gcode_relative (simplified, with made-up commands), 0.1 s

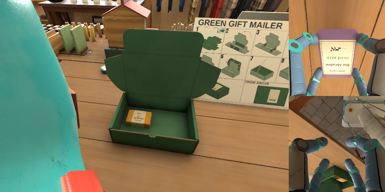R 329 -215 209, -1 20 -98, -71 69 15, 45, tips 0 -29 124, 29 0 123, 0 29 123, -29 0 123. L 72 718 75, -1 0 -100, -12 99 0, 79, tips 0 47 123, 45 0 123, 0 -45 123, -47 0 123. Base. Head 55 42. Camera 123 69 394, 43 61 -67, 82 -57 0

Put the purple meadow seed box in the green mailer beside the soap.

T1 G91 G1 X0.0 Y0.0 Z0.0 A0.0 B0.0 C0.0 S44.7
T2 G91 G1 X2.7 Y-13.9 Z10.9 A0.1 B0.0 C-0.2 S63.6
